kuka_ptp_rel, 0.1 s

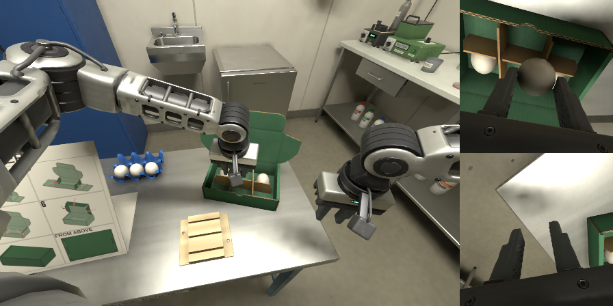R joints 102 40 -116 122 87 -70 76, 363 -138 142, 4 0 -100, -8 100 0, 30. L joints 92 31 -109 107 73 -71 86, 446 99 119, 23 2 -97, -8 100 0, 43. Torso joints 473. Base. Head 16 45. Camera 118 22 529, 68 19 -71, 27 -96 0

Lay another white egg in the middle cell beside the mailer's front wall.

R: PTP_REL {A1 -0.07, A2 0.00, A3 -0.03, A4 -0.11, A5 -0.02, A6 0.06, A7 -0.09}
L: PTP_REL {A1 -0.16, A2 -1.45, A3 -0.05, A4 -0.60, A5 -0.47, A6 -0.30, A7 0.77}
L: GRIP(40.0)
